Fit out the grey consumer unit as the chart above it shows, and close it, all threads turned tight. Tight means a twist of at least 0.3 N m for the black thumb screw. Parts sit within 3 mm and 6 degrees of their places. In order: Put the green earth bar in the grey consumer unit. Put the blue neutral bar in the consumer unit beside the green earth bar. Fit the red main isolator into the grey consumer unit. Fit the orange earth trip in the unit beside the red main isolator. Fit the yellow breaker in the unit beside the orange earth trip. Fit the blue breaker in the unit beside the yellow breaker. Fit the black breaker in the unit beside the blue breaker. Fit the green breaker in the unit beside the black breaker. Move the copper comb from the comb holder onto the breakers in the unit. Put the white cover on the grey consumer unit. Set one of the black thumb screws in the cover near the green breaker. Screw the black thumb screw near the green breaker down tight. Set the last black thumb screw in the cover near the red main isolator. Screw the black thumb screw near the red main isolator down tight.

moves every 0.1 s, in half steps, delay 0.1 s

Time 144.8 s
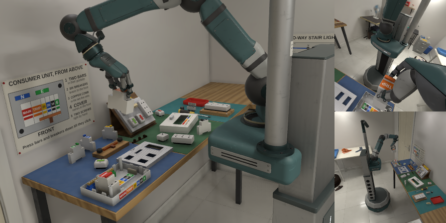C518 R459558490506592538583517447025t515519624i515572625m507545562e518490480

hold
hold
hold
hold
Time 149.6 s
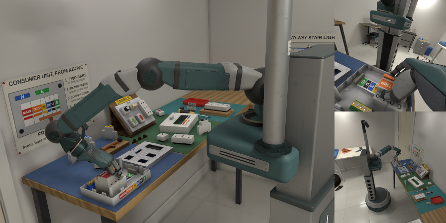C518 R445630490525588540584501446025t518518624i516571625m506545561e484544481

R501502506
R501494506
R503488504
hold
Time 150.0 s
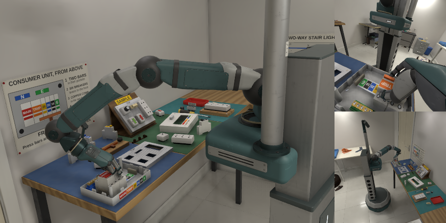C518 R445630491526588540583501445025t516518624i515572625m507545562e484542482

R500490502
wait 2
R500492502t502518497i503482496
Rt501500500i500499500
Rt500498500i500502500
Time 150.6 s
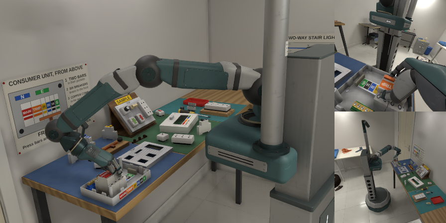C518 R445629491526588540583501445026t515518624i515573626m507545562e484542482

Rt501496500i500503500
Rt500491500i500509500m500499503
Rt500493500i500509500m500499506
Rt500497500i501505500
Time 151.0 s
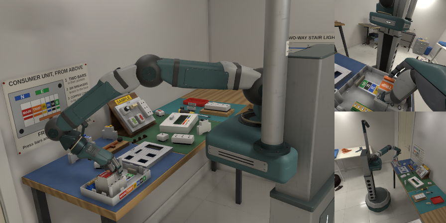C518 R445628491526588540583501445033t515513624i515577626m507545563e484542482

Rt500501500m500500506
R500482500t501500500i500501500m500500506
R500450500t500499500
R502414500t500499500m500500503
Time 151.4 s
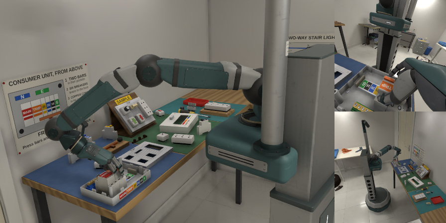C518 R445626491526588540583501445038t516510624i515583626m507544572e485538482

R501386496505502503500
R498392488511508508500
R497426480518514516500
R496462470523522523500
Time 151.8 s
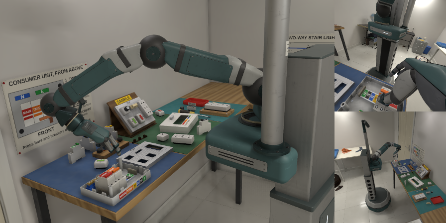C518 R444606490524587543582506442039t515510624i515583626m507544574e489526481

R495486462528530528500
R494498456531538536500
R493502451530544542500
R494500446527552547500
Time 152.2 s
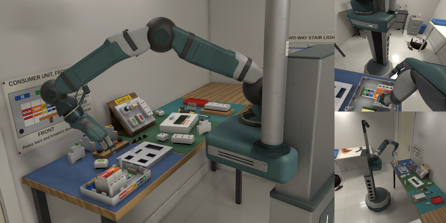C518 R443601482516581556563535431039t515510624i515583626m507544574e495514476

R494500446521560549500
R494500444514564553500
R496498442506568554500
R498498442497572553500
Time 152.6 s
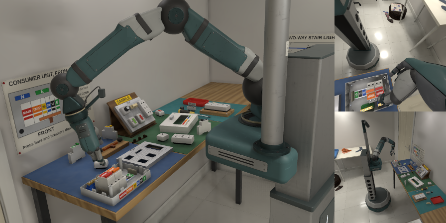C518 R442601469513577562512561422039t515510624i515583626m507544574e505501471

R500498443489572552500
R502496443481570549500
R504496445474566544500
R507498449469560539500
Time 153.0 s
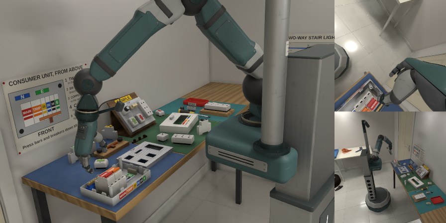C518 R442601455512588546443544430039t515509624i515583626m507544574e520489469

R507498452467554535500
R508498458466544529500
R507498465469536525500
R506500473474526518500
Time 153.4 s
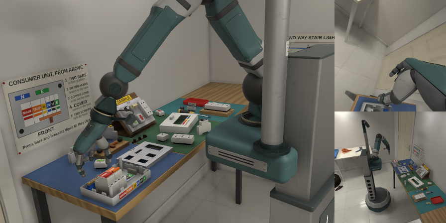C518 R443601445502598519413512451039t515509624i515583626m507544574e527484469

R503500481483516510500
R503500490491508505500
R501500496496504503500
hold
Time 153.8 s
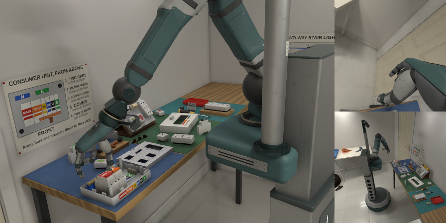C518 R444601441497600508408500461039t515509624i515583626m507544574e529484469

hold
B501500497
B505500490
B510500478
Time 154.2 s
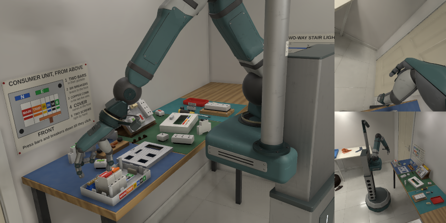C518 R443601443496600508408500462039t515509624i515583626m507544574e528484470

R499500504 B516500467
B521499456
B525499447
R500500502 B528498439
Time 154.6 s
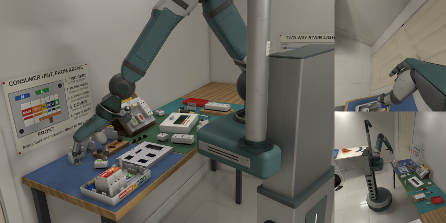C518 R435601466498600509404500474039t515509624i515583626m507544574e523484482

R500500502 B532498433
B535498428
B536497425
B536497421
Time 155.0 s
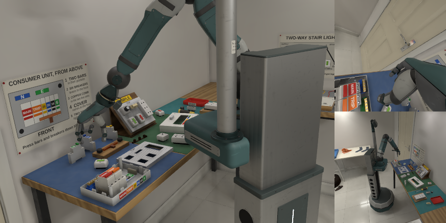C518 R428601503499600509400500492039t515509624i515583626m507544574e518484499

B537497423
B536497426
B535497427
B533498432
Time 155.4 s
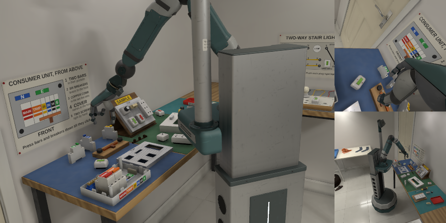C518 R431601555502600509402500519039t515509624i515583626m507544574e517484531

B530498440
B526498446
B521499455
B517499465
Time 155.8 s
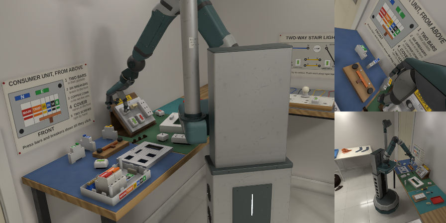C518 R440601587503600508406500535039t515509624i515583626m507544574e521484549

B512499475
R500500498 B507499485
hold
hold
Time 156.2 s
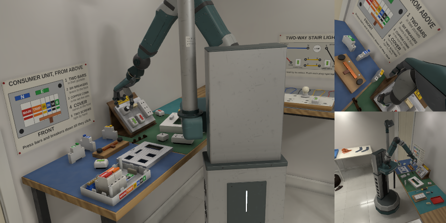C518 R443601596503600508408500539039t515509624i515583626m507544574e522484554

hold
hold
R475522512 B500500500
R449548523
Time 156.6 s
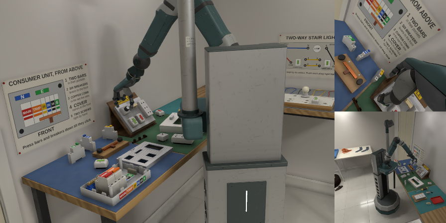C518 R443601596503600508408500539039t515509624i515583626m507544574e522484554

R421574540500498500500
R406586546
R415578540
R435560527
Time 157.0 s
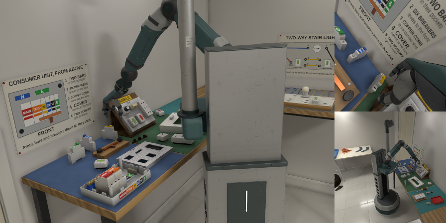C518 R423619605504600508408501538039t515509624i515584626m507544574e502501564

R465532513
R488508504
hold
hold
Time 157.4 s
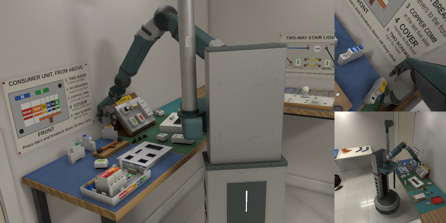C518 R419623607504600508407500538039t515509624i515583626m507544574e498506566

R503500504
R505502505
R505508503
R502518500
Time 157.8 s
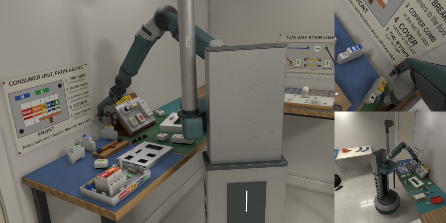C518 R419624608503600508408500538039t515509624i515583626m507544574e498507567

R500526500
R500528500
R500524500
R500518500t499505500i500496500
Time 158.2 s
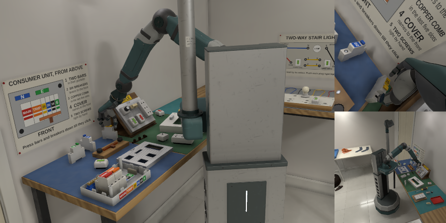C518 R419629608503600508408500538039t515509624i515583626m507544574e497509568

R500508500
Rt500505500i500496500
Rt500504500i500495500
Rt500504500i500495500
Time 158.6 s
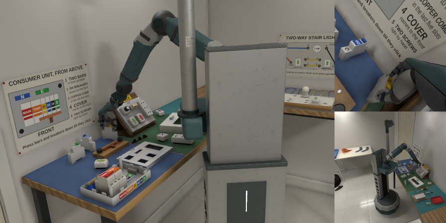C518 R419631608503600508408500538031t515515624i515578626m507544574e496511568

Ri500494500
Rt500504500i500494500
Rt501500500i500498500
Rt501512498i502487497m500500499
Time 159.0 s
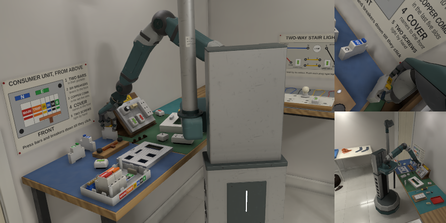C518 R419631608503600508408500538027t515517624i515574626m507544574e496511568

Rt502525494i503475493m500500497
Rt503534490i505467488
Rm500500497
Rt503534490i503467488m500500497
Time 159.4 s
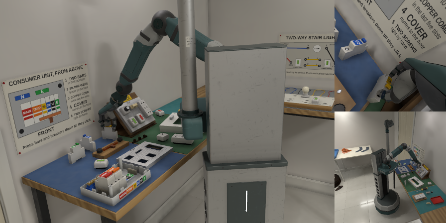C518 R419631608503600508408500538024t515519624i519572626m507544571e496511568

Rm500500497
Rt506534489m500500497
R500496500
R500482500m500500497
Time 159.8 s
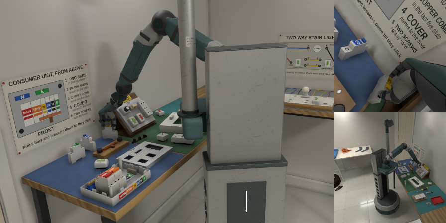C518 R419631608503600508408500538024t514519624i515572625m507544567e496511568

R500462500
R502430500m500500497
R502404500
R502384500
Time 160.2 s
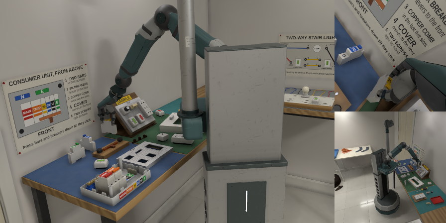C518 R419620608503600508408500538024t515519624i515572625m507544564e499506566

R500372500
R500366500
R504370501
R527386506500504500500
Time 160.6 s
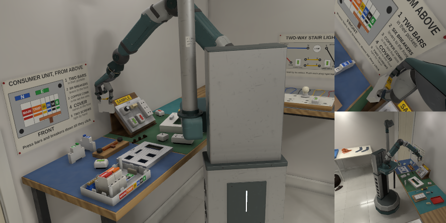C518 R420592608503600508408500538024t516519624i515572625m507544563e510493560

R554406512500508500500
R589434516500512500500
R615462516500514498500
R627484512500516498500
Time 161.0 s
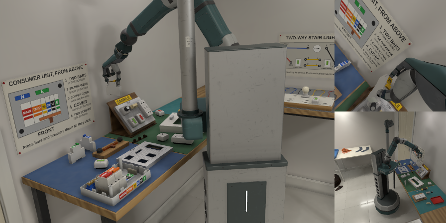C518 R434574610503600508410499544024t516519624i515572625m507544563e524483555

R622496507500516500500
R598500504500514500500
R567502503500510498500
R535502503
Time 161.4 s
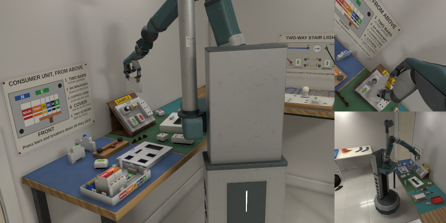C518 R457573611503600508415499553024t516519624i515572625m507544563e540477548

R512502502
hold
hold
Rt502534489m500501499
hold
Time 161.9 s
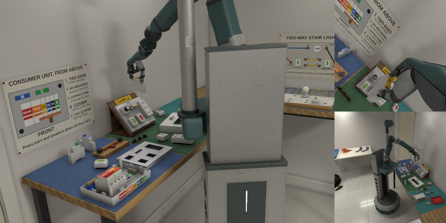C518 R459573611505600508416500554024t516519624i515572625m507544563e542476546

B498500500
B492500500
B483500500
B474500500
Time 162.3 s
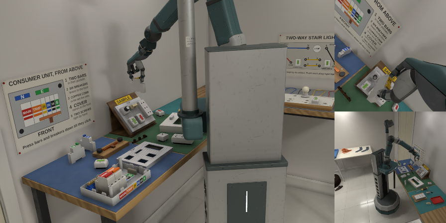C518 R459574610505600507416500554024t515519624i515572625m507545563e542476543

B465500499
B458500499
B451500499
B445500499
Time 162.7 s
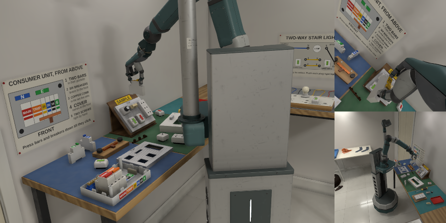C518 R459574596505600507416500554024t515519624i515572625m507545563e542476531

B439500500
B435500500
B432500500
B431500500
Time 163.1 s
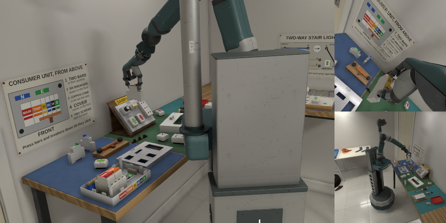C518 R459574570505600507416500554024t515519624i515572625m507545563e542476505

B430500501
B431500501
B433500500
B435500500
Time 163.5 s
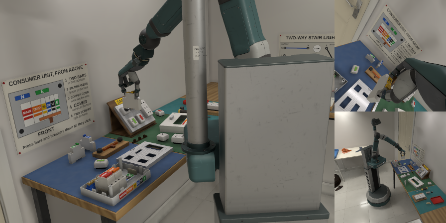C518 R459573539505600508416500554024t515519624i515572625m507545563e542476475

B439500500
B445500501
B451500500
R501500504 B458500500
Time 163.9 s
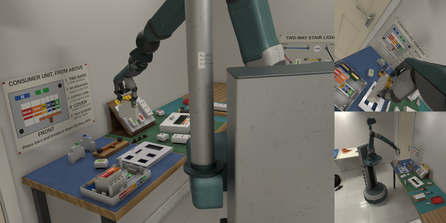C518 R460573512505600508416500554024t515519624i515572625m507545563e542476448

B466500500
B474500500
B483500500
B492500500
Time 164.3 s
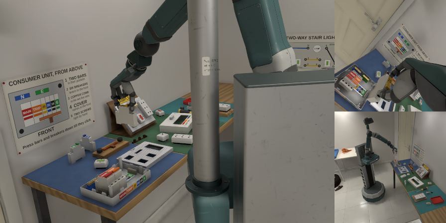C518 R460573496505600508416500554024t515519624i515572625m507545563e542476431

hold
hold
hold
hold
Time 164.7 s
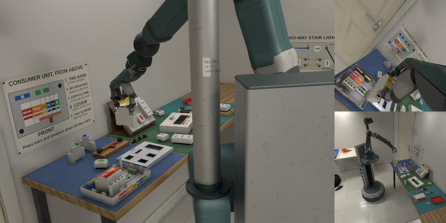C518 R460574496505600508416500554024t515519624i515572625m507545563e542476431

R490530503
R479566509
R466604515498498500500
R460622516
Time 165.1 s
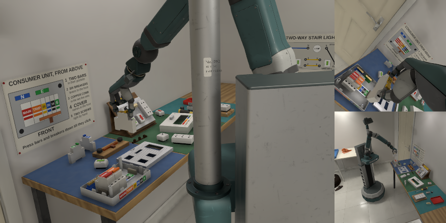C518 R457583497505600507416500554024t515519624i515572625m507545563e534479438

R464612513
R473582510
R489544506
hold
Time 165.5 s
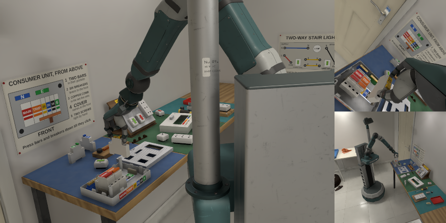C518 R450603499505600506415501553024t515519624i515572625m507545563e522487446

R500498500
hold
hold
hold
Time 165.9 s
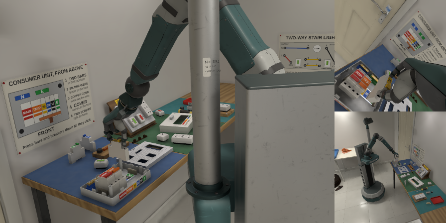C518 R449605499504600507415500553024t515519624i515572625m507545563e521488447

R502510502500502500500
R502520502498504502500
R500524502t501534489
R500526500
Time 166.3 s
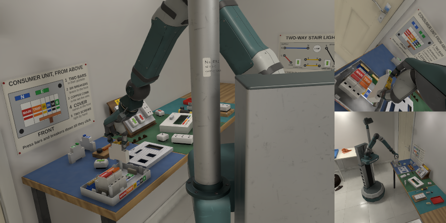C518 R450608500503600506416500555024t515519624i515572625m507545563e520488448

R500532500
R500540500
R500542500
R500542498
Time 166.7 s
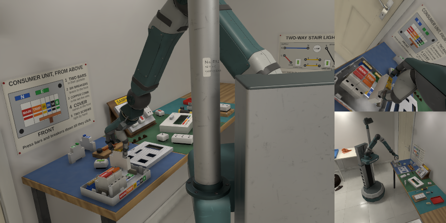C518 R449617500504600506416500555024t513519624i515572625m507545563e515493452

R497538494
R497536492t504533490
R497530494
R497524496500500500500
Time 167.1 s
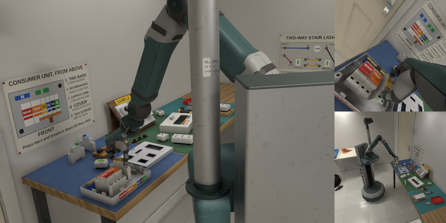C518 R449624499503600505416500554024t513519624i515572625m507545563e512497454

R497516496t505534489
R500512498
R500510498
R500510500
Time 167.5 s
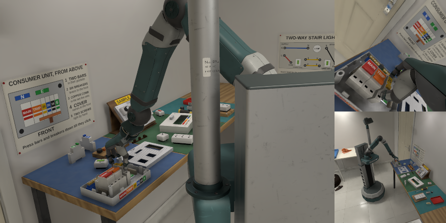C518 R449628498503600505416500554024t514519624i515572625m507545563e509500455

R500512500
R502516500
R502520498
R500528498
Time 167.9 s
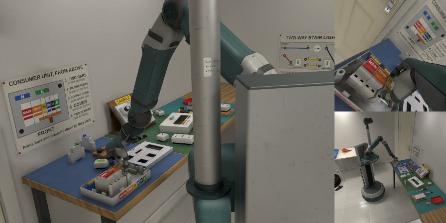C518 R449629498503600506416499554024t513519624i515572625m507545563e508501456

R500536498
R500540498
R502538498
R502534498498500498500
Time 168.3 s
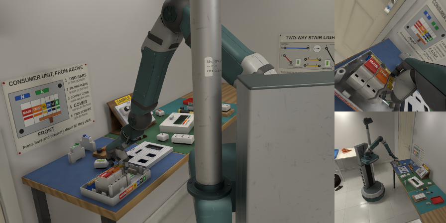C518 R448631498502600506416498554025t513518624i515571624m507545563e507502457

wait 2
R504516497
R504502497
R502496500
R502492498
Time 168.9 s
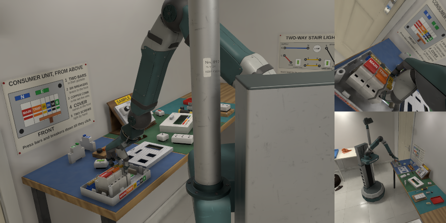C518 R448630498503600505416499554025t513518624i515571625m507545563e508501456

R502492498
hold
hold
hold
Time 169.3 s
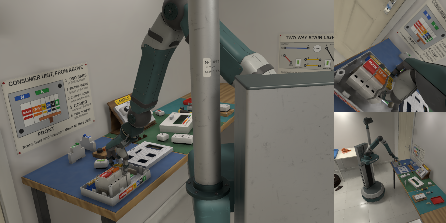C518 R448629498503600505416500554025t514518624i515571625m507545563e509500456

R500496500
R500494500
hold
hold
hold
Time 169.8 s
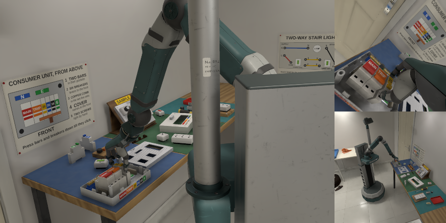C518 R448628498503600505416500554025t513518624i515571625m507545563e509500455

R500492500
R502484500
R502480500
R500482500
R500490500
